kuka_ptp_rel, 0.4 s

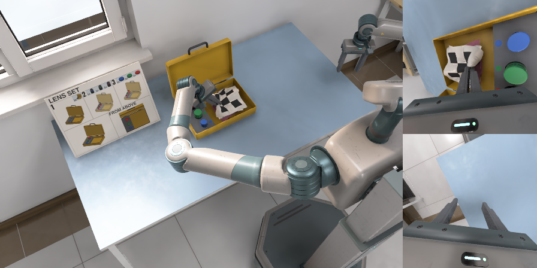R joints 88 70 -87 118 -90 91 -102, 504 -401 129, 0 0 -100, 50 87 0, 75. L joints 69 44 -72 81 104 -71 31, 679 198 49, 0 -57 -82, -1 82 -57, 4. Torso joints 649. Base. Camera -238 726 1432, 49 -23 -84, -47 -88 -3

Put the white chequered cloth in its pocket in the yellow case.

R: PTP_REL {A1 0.01, A2 -0.01, A3 0.00, A4 -0.05, A5 0.02, A6 0.00, A7 -0.04}
L: PTP_REL {A1 -2.25, A2 0.71, A3 1.54, A4 -2.31, A5 3.22, A6 0.66, A7 -4.87}
L: GRIP(5.4)
